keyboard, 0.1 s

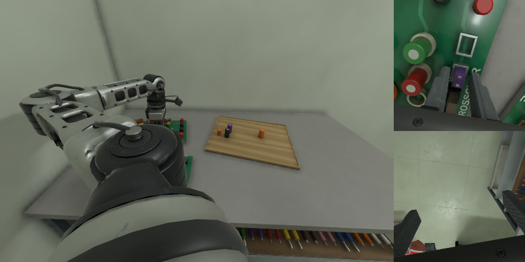R 358 31 -179, 0 100 0, -31 0 95, 110. L -153 366 543, -1 100 0, 5 0 -100, 26. Base. Head 72 33. Camera 405, 0 55 84, 100 0 0

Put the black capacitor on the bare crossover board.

L> r8
